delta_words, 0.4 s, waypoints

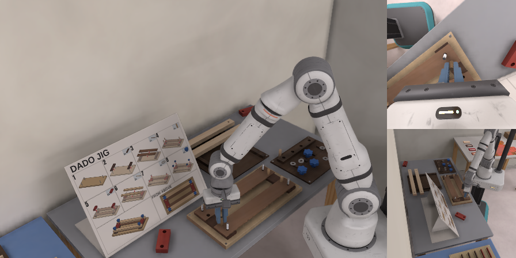R 54 1008 998, 0 100 0, -98 0 -21, 10. Base. Camera 1922, -2 55 84, 100 4 0

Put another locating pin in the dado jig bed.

R down 11 close 10 B500500500
